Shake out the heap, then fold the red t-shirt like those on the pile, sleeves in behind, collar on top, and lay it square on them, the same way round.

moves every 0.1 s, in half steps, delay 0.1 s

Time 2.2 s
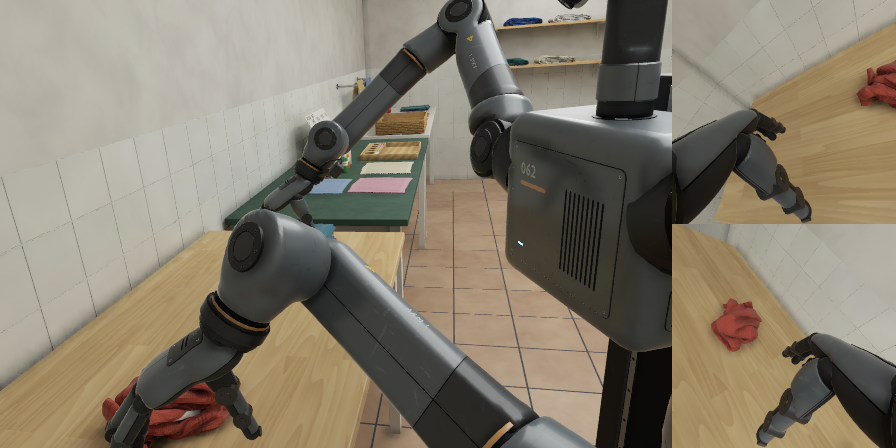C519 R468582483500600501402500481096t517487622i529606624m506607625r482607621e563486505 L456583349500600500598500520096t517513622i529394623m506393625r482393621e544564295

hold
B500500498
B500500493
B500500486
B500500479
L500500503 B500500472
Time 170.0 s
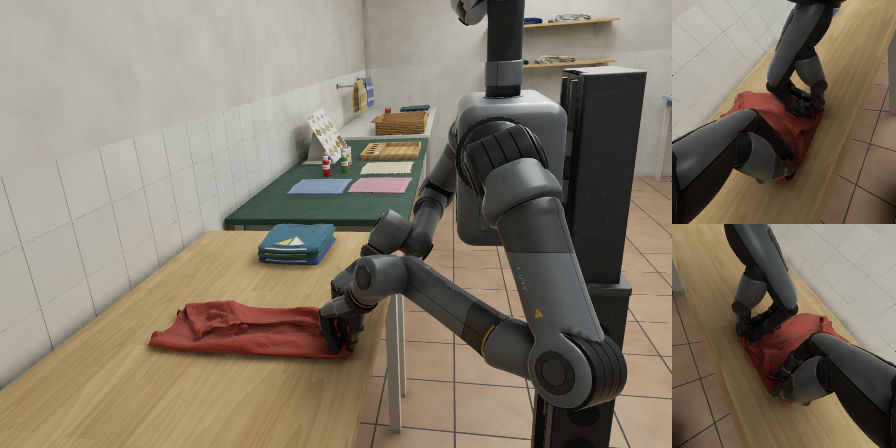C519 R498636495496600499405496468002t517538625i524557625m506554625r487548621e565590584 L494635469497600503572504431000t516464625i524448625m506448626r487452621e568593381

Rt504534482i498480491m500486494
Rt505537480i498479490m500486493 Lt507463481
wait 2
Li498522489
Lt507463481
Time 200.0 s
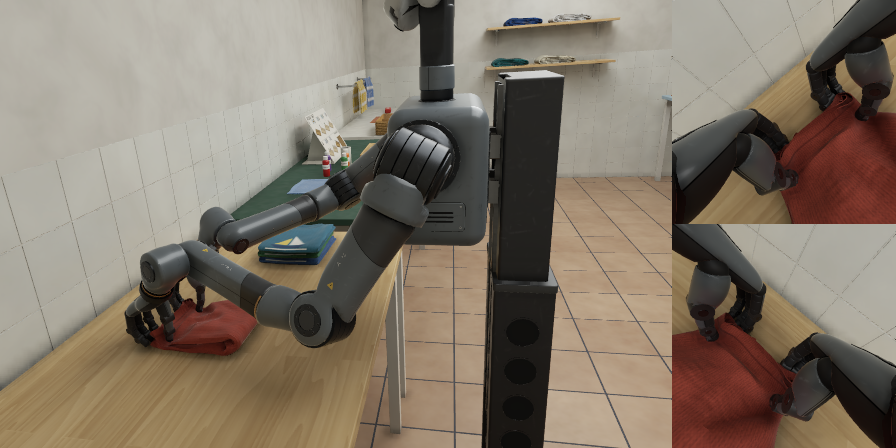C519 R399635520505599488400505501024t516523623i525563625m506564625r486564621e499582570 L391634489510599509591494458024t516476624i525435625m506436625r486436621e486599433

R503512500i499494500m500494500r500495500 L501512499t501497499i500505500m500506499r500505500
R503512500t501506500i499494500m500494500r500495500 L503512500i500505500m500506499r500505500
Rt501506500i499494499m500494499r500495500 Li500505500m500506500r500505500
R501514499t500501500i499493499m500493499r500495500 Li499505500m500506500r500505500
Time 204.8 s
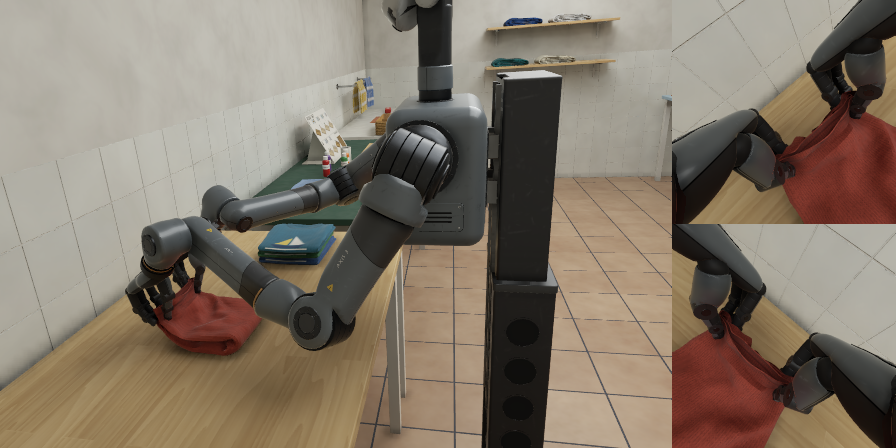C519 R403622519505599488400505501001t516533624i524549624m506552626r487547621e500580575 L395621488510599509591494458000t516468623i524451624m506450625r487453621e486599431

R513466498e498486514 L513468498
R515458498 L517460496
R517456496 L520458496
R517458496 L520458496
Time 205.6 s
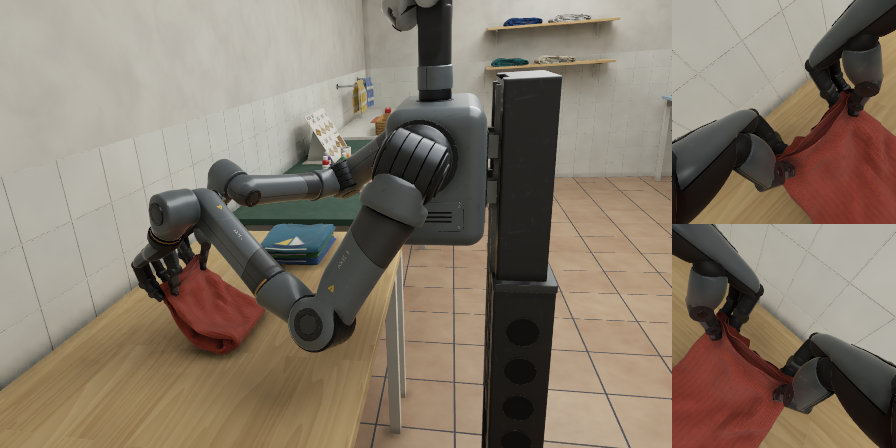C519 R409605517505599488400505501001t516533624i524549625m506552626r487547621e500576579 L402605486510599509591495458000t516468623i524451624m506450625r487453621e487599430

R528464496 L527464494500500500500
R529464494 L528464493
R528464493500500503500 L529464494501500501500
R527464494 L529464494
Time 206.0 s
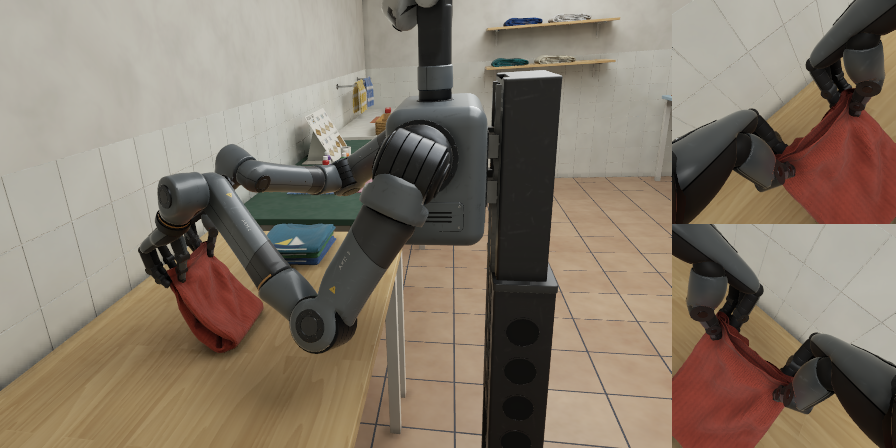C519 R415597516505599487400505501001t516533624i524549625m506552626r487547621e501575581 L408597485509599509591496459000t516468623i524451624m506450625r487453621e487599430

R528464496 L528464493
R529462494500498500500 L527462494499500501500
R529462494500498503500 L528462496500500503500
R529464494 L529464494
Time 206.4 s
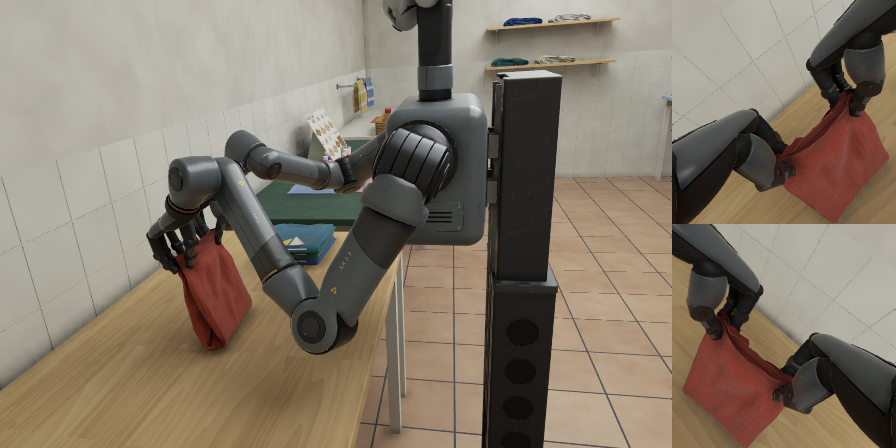C519 R421589515503599488400503501001t516533624i524549625m506552626r487547621e502574583 L414589484508599510591497459000t516468623i524451624m506450625r487453621e488599430

R529464494 L529464491501500501500
R528462496500500503500 L526462491
R524462497e496486507 L524462494501500501500
R521462497 L521462495
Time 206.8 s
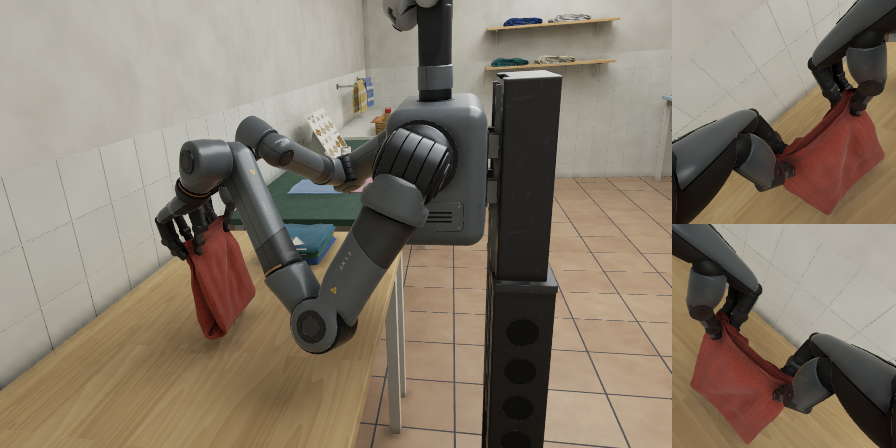C519 R427581513501599488400501501001t516533624i524549625m506552626r487547621e502573584 L420581482506599511591499459000t516468623i524451624m506450625r487453621e487599430

R518460498500500500500 L517460496
R517458496 L514458496
R514458496 L514456496
R511456497 L513456498e465474477
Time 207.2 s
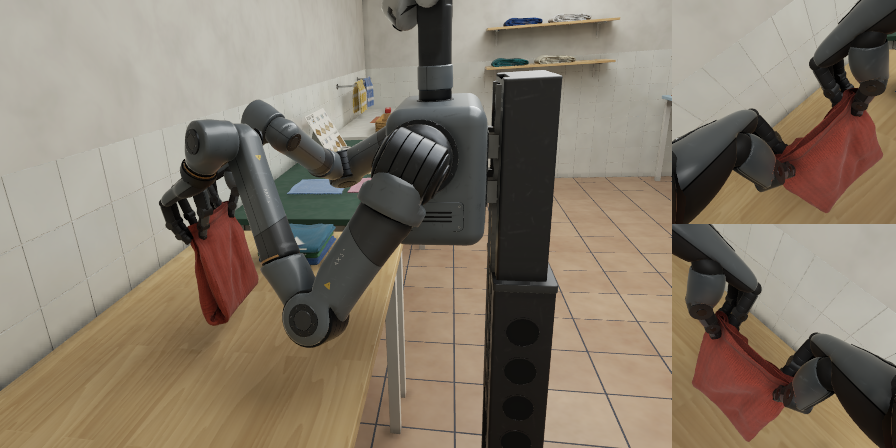C519 R431572513500599488400500501001t516533624i524549625m506552626r487547621e500570585 L424572481506599511591499459000t516467623i524451624m506450625r487453621e484597432

R510456498 L510458498e459464447
R508460497 L508462497e463460445
R507468498 L505468497e471466461
R504478501 L503476500e480476474
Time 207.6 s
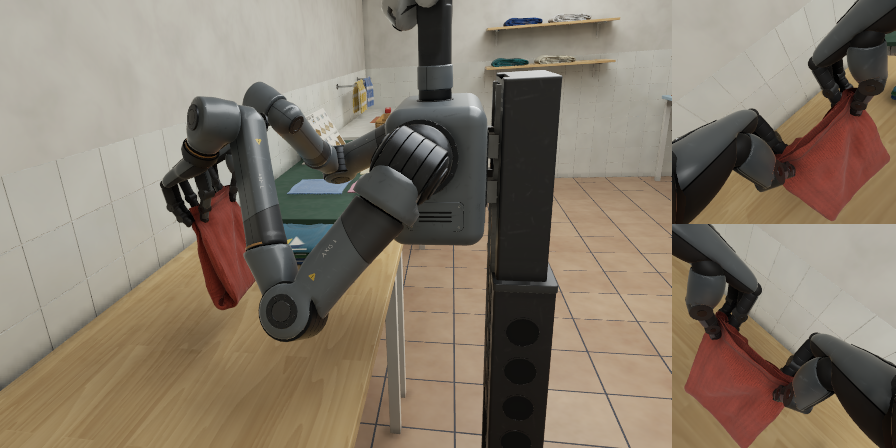C519 R433563512500599488400501501001t516533624i524549625m506552626r487547621e497567583 L426563481506599511591499459000t516467623i524451624m506450625r487453621e476590424

R501486501 L501486501e489486488
hold
hold
hold
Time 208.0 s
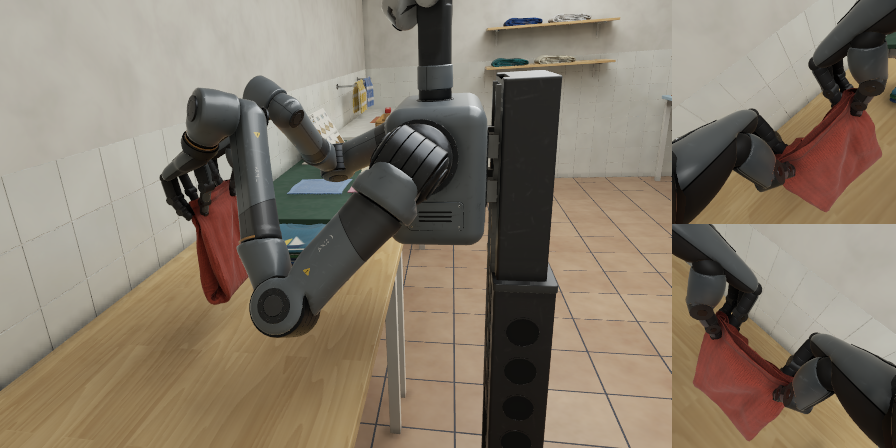C519 R434561512500599488400501501001t516533624i524549625m506552626r487547621e496565583 L426561481506599511591499459000t516467623i524451624m506450625r487453621e473586421

hold
hold
hold
hold
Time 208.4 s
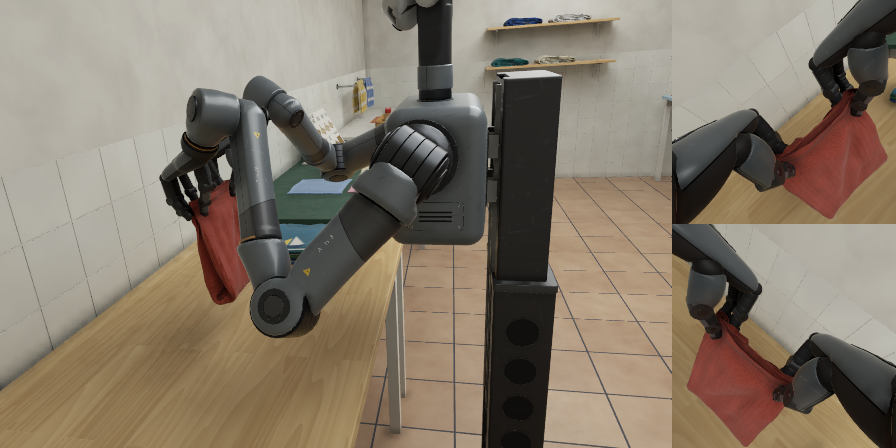C519 R434561512501599488400501501001t516533624i524549625m506552626r487547621e496565583 L426561481506599511591499459000t516467623i524451624m506450625r487453621e473587421

hold
hold
hold
hold
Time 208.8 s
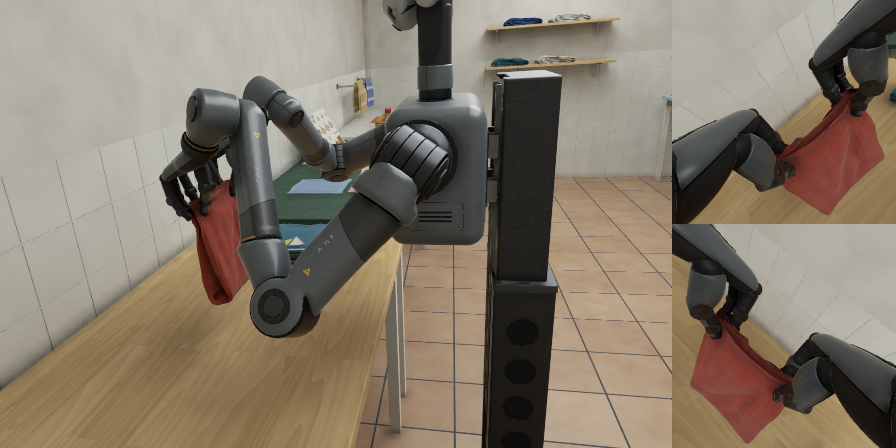C519 R434561512501599488400501501001t516533624i524549625m506552626r487547621e496565583 L426561481506599511591499459000t516467623i524451624m506450625r487453621e473587421

hold
hold
hold
hold
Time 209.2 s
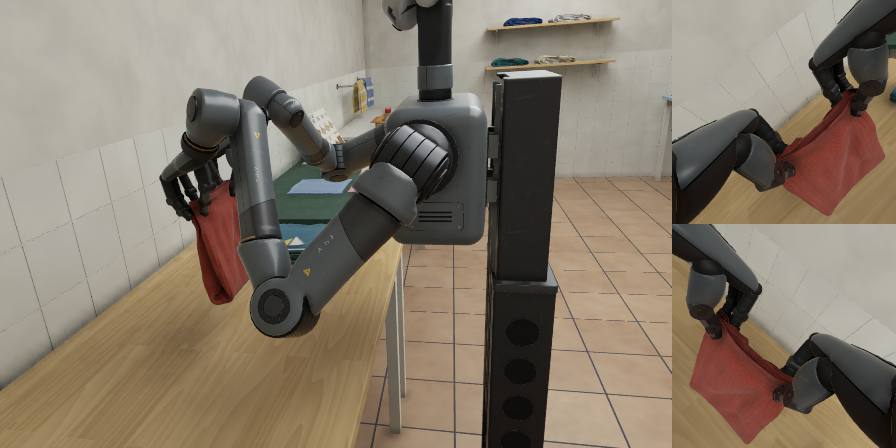C519 R434561512501599488400501501001t516533624i524549625m506552626r487547621e496565583 L426561481506599511591499459000t516467623i524451624m506450625r487453621e473587421

hold
hold
hold
hold
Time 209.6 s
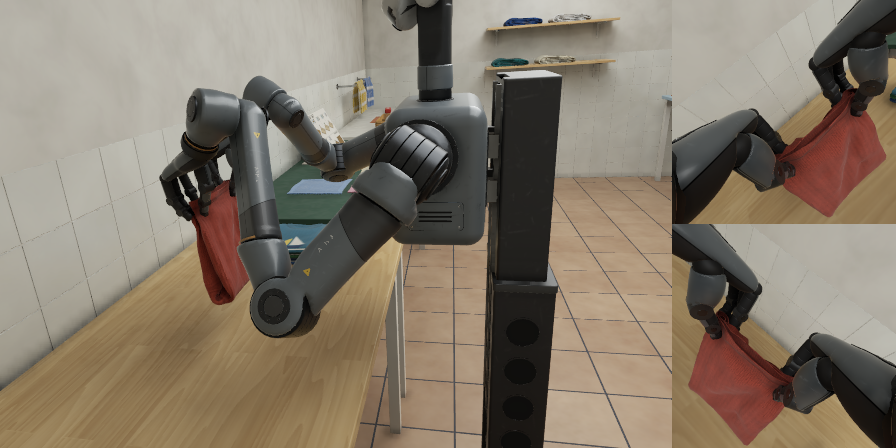C519 R434561512501599488400501501001t516533624i524549625m506552626r487547621e496565583 L426561481506599511591499459000t516467623i524451624m506450625r487453621e473587421

hold
hold
B499500503
B498500509
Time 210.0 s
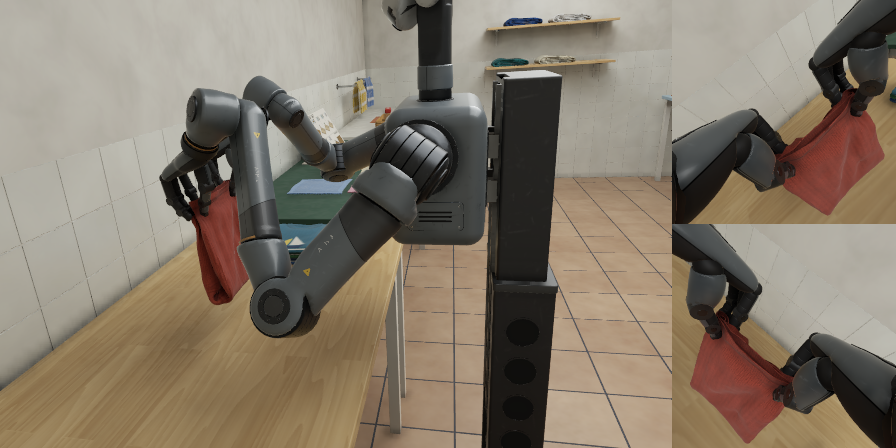C519 R434561512501599488400501501001t516533624i524549625m506552626r487547621e496565583 L426561481506599511591499459000t516467623i524451624m506450625r487453621e473587421

L501500499 B496500518
B494500526
B493500532
L501498496 B492500538
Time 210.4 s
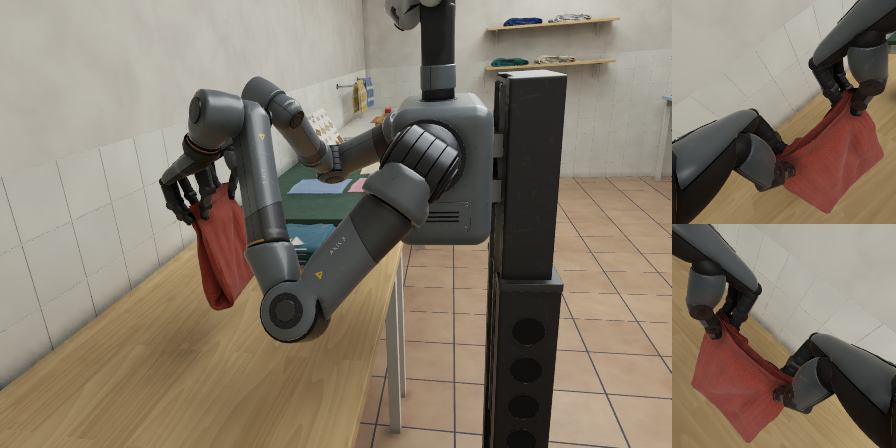C519 R434561505501599487400501495001t516533624i524549625m506552626r487547621e493565580 L429561473505599511593499464000t516467623i524451624m506450625r487453621e478587417

B490500543
R500500500 L501500499 B489499549
B488499555
R503498497 B487499561
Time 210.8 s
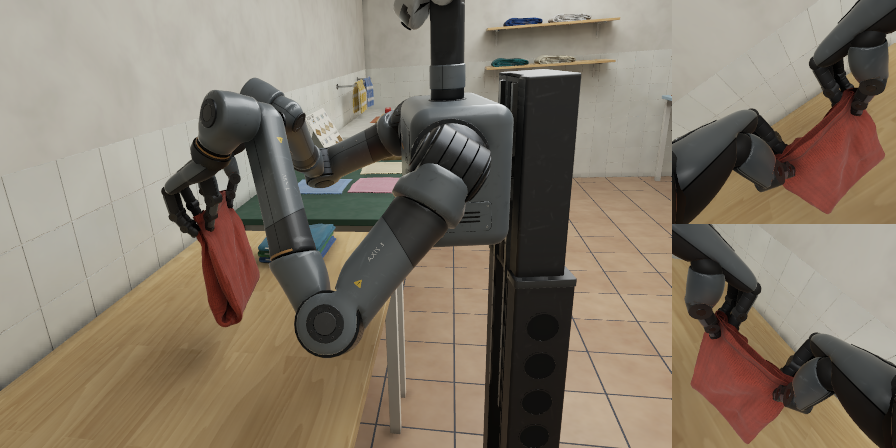C519 R437561484503599488402501479001t516533624i524549625m506551626r487547621e483565567 L437561452503599512598499479000t516467623i524451624m506450625r487453621e496587404

B485499565
B484499569
L503498500499500501500 B483499573
B483499577
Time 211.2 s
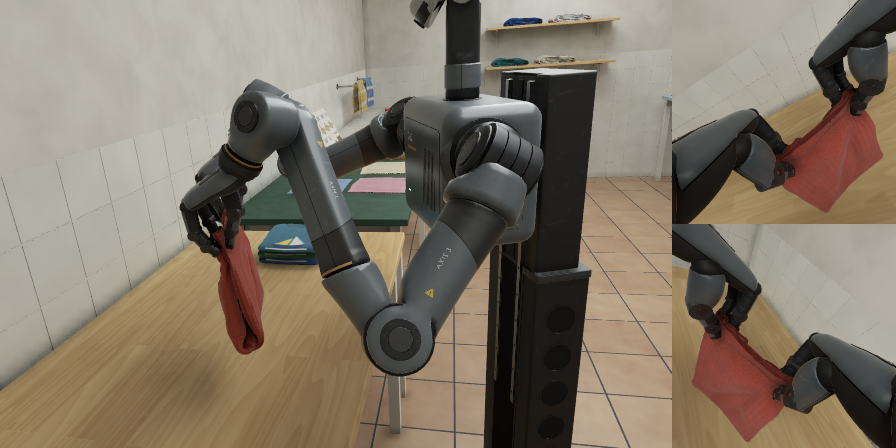C519 R445561462505599489407501463000t516534624i524549625m506551626r487547621e476565554 L451561430501599513600499497000t516468623i524451624m506450625r487453621e514587395

R501500499 B482499580
B482498582
B482498583
B481498584
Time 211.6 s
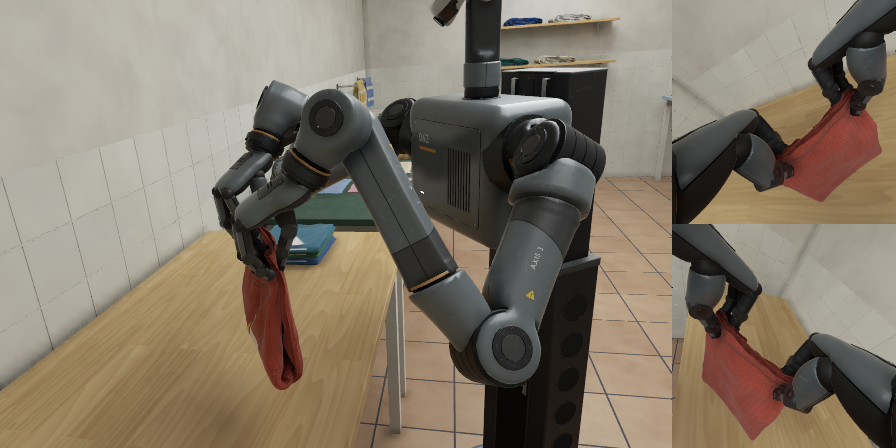C519 R462561434508599490419501441000t516534624i524549625m506551626r487547621e470565532 L474561405498599512598500521000t514467623i524452624m506449626r487453621e544587386

B481498585
B481498585
B481498584
L500500500 B481498581
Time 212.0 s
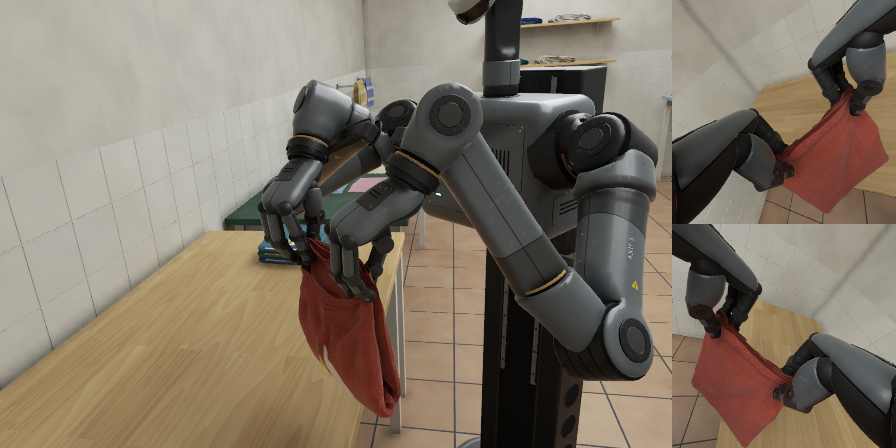C519 R486561411510599493437501423000t516534624i524549625m506551626r487547621e469565507 L506561386495599511589500545000t514467623i524452624m506449626r487453621e578587385

B482498580
B482498578
R499498501 B483498575
B484498571
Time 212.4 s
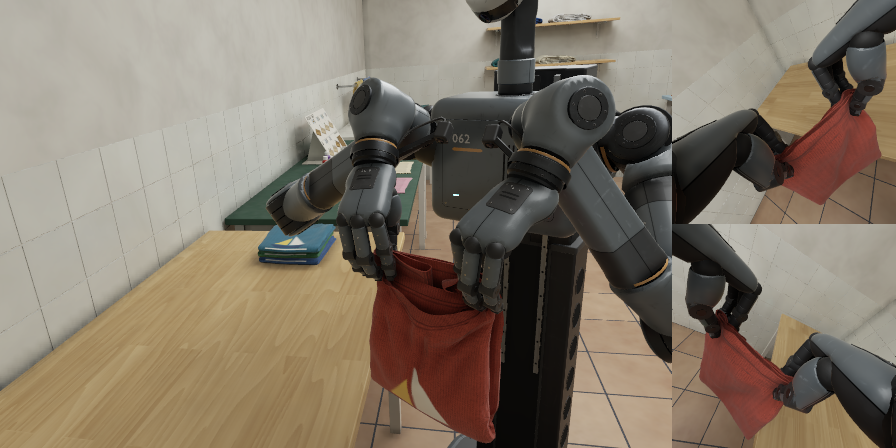C519 R514561395512599495457501410000t516534623i524549625m506551626r487547621e474565483 L539561375492599509575500566000t514467623i524452624m506449626r487453621e610587392

B485498567
B486498563
B487499558
B488499553
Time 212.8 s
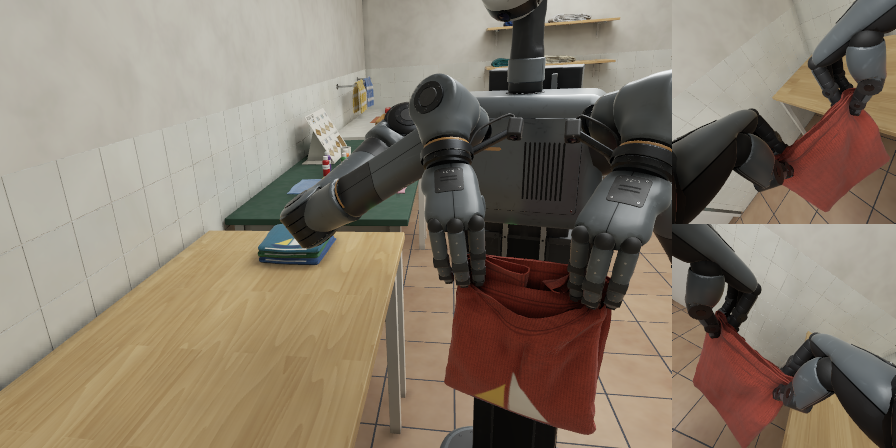C519 R539561387512599498476501403000t516534623i524549625m506550626r487547621e483565465 L568561373490599508561500579000t514467623i524452624m506449626r487453621e634587404

B489499548
L497498500 B491499543
R496500502 B492499537
B494499529
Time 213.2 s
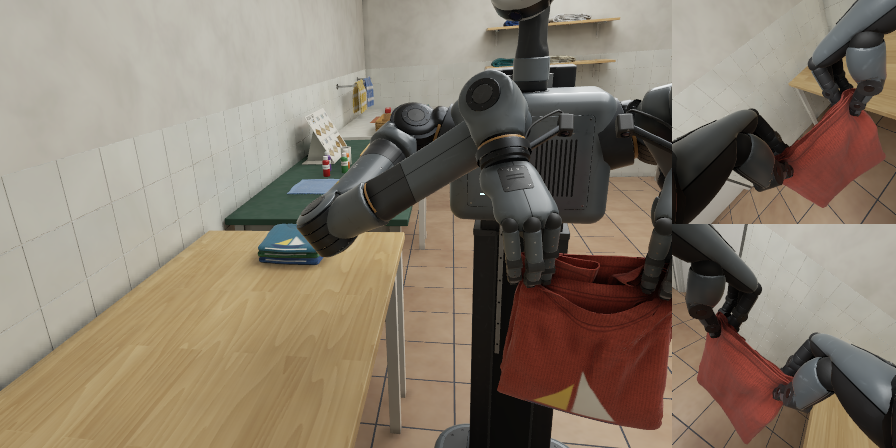C519 R557561385512599499490501400000t516534623i524549625m506550626r487547621e491565454 L588561375489599506549500587000t513467623i524452624m506449626r487453621e650587416

Lm500515492 B495499523
Lt508465484 B497499516
R497500500 L497500500 B498499510
B498499504
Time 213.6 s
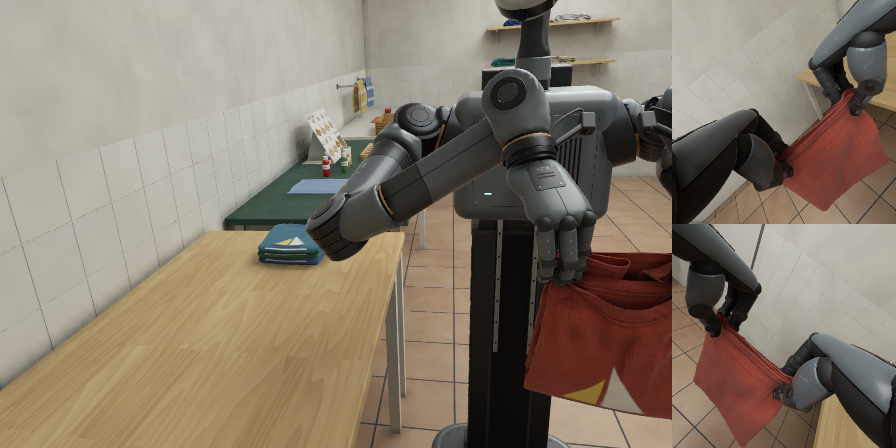C519 R565561385512599500496501400000t516534623i524549625m506550626r487547621e496565449 L596561377489599505544500590000t513466623i524452624m506449626r487453621e657587422

B494499502
B486499500
B477499499
B468499495
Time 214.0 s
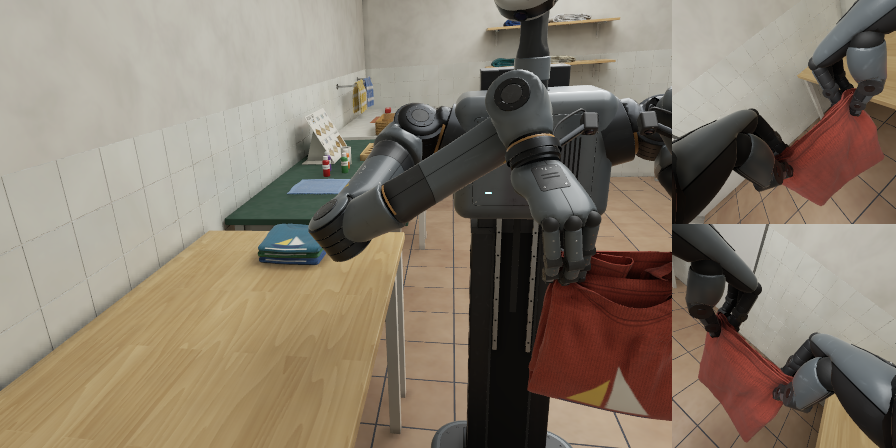C519 R567562387513599501498501400000t516534623i524549625m506550626r487547621e497565450 L599561380489599506542499591000t513466623i524452624m506449626r487453621e659587426

B460500492
B453500491
B448501492
B442501493
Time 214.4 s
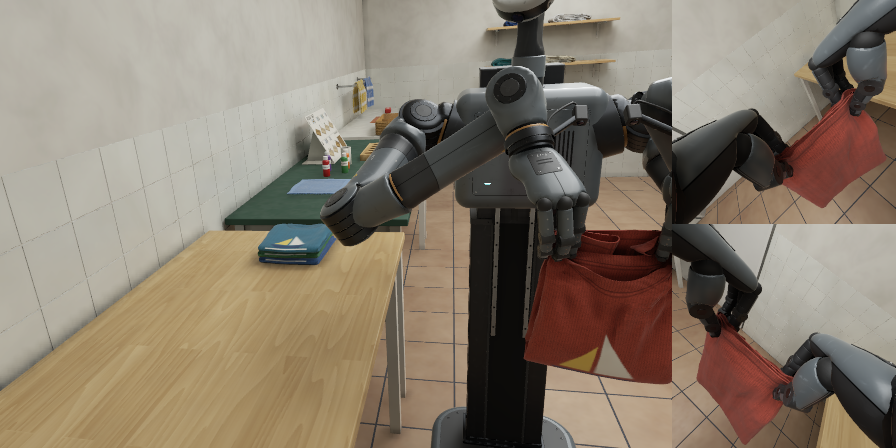C519 R572561406513599501498501400000t516534623i524549625m506550626r487547621e502565466 L603561398489599505542500591000t513466623i524452624m506449626r487453621e663587442

B437501493
B434501495
B431501495
B430502496
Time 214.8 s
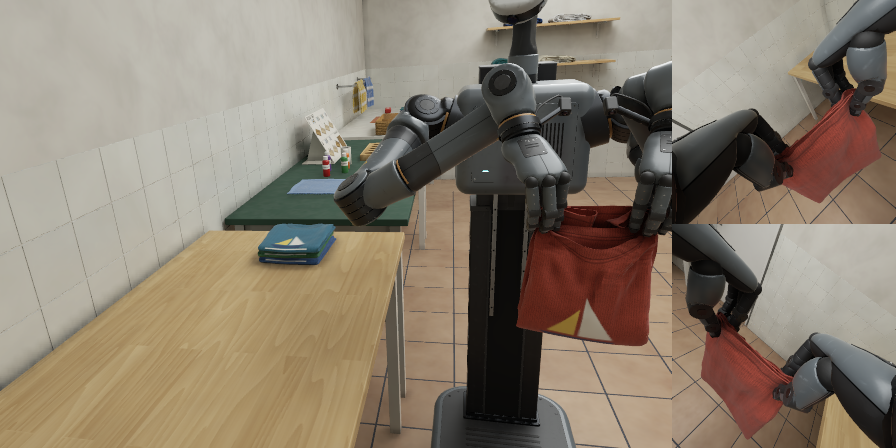C519 R578561433512599500497501400000t516534623i524549625m506550626r487547621e508565493 L610561425489599505543500590000t513466623i524452624m506449626r487453621e669587468

B429502497
B430502499
B432501501
B435501501
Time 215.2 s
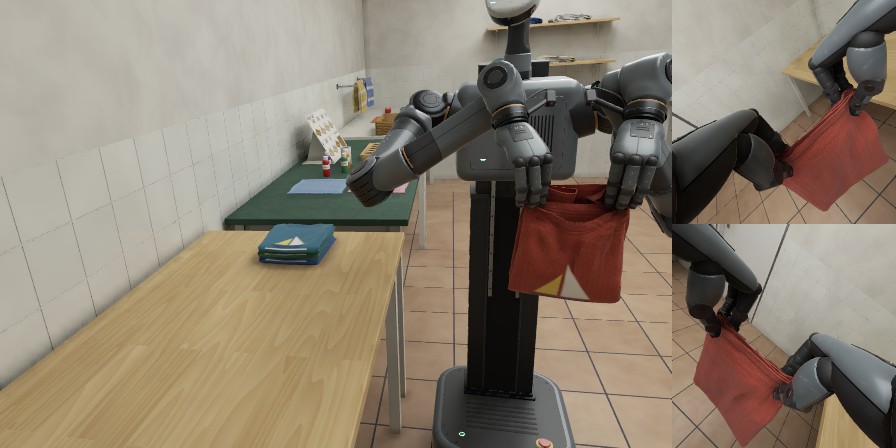C519 R585561463512599500496501400000t516534623i524549625m506550626r487547621e515565523 L616561455489599505543500590000t513466623i524452624m506449626r487453621e676587497

B438501502
B444501501
B450501502
B457501502
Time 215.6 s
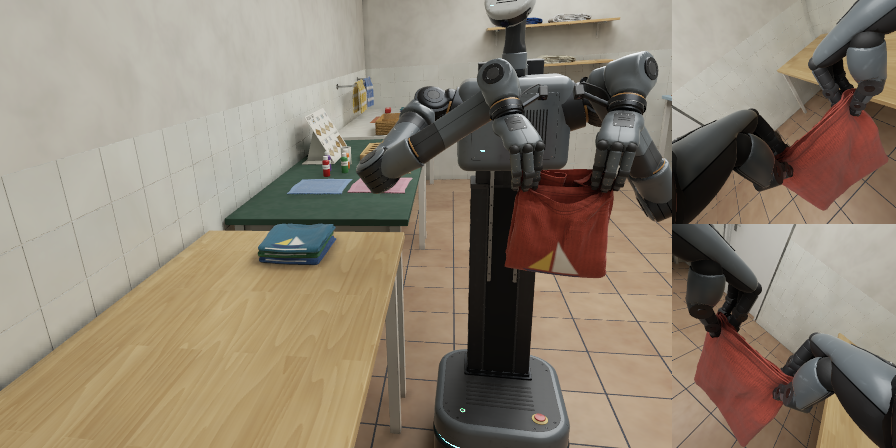C519 R591561488512599500496500400000t516534623i524549625m506550626r487547621e522565549 L623561481489599505544500590000t513466623i524452624m506449626r487453621e683587523

R498502496500500500500 B463501502
B471501502
B480501503
R498502496 B489501503
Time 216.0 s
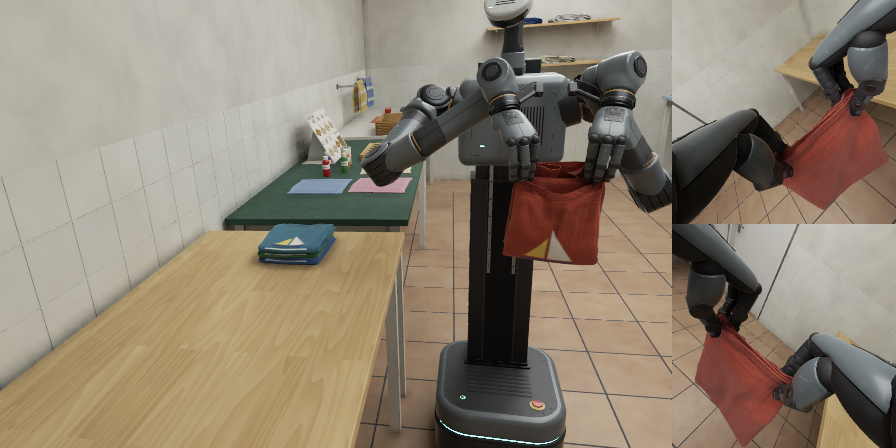C519 R595561503512599500496500400000t516534623i524549625m506550626r487547621e526565565 L626561495489599505544500590000t513466623i524452624m506449626r487453621e687587539

B497501500
B501501494
B502501485
B503501474
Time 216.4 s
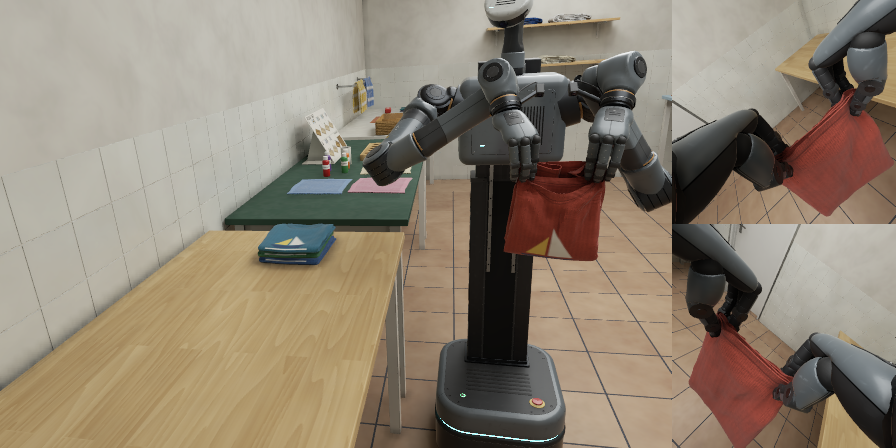C519 R596561503512599500496500400000t516534623i524549625m506550626r487547621e527565568 L627561495489599506544500590000t513466623i524452624m506449626r487453621e688587541

B503501465
R496498502 L496500502 B504501459
B505501454
R497500500 B507500447
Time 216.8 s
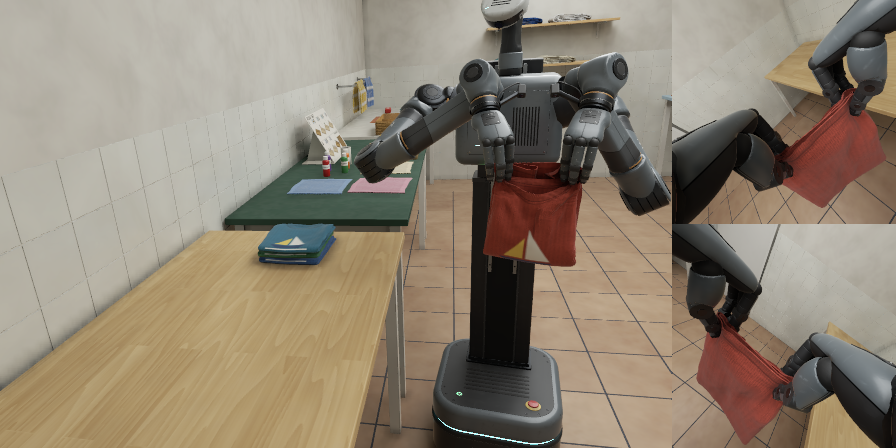C519 R582561506512599498486500401000t516534623i524549625m506550626r487547621e521565576 L612561495490599506553500585000t513466623i524452624m506449626r487453621e680587535

L500500500500502500500 B507500440
B508500434
L497498503 B508500429
B509500424
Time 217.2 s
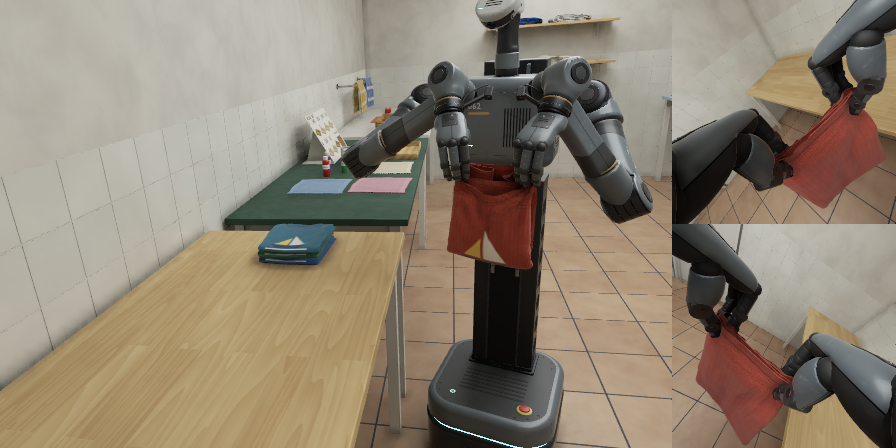C519 R561561513512599496469500405000t516534623i524549625m506550626r487547621e513565591 L588561497491599508567500574000t513466623i524452624m506449626r487453621e663587525

R499500501 B509500419
B510500416
B510500414
B510500414
